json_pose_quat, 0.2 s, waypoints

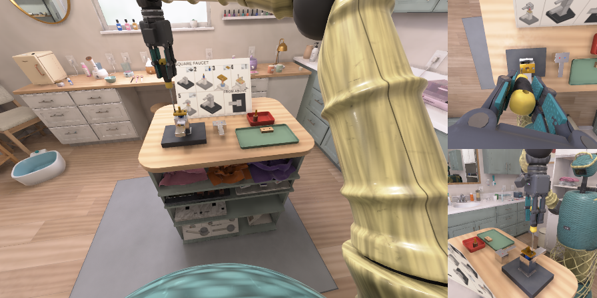R 771 156 298, 0 1 -100, -25 -97 -1, 31. Base. Camera 132 -34 463, 76 -2 -65, -4 -100 -2
{"arm": {"position": [0.771, 0.156, 0.298], "rotation": [0.005, -0.992, 0.124, 0.002], "gripper": 0.031}, "base": [0.000, 0.000, 0.000]}

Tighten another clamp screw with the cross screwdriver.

{"arm": {"position": [0.769, 0.155, 0.296], "rotation": [-0.001, -0.932, 0.361, 0.004], "gripper": 0.021}}
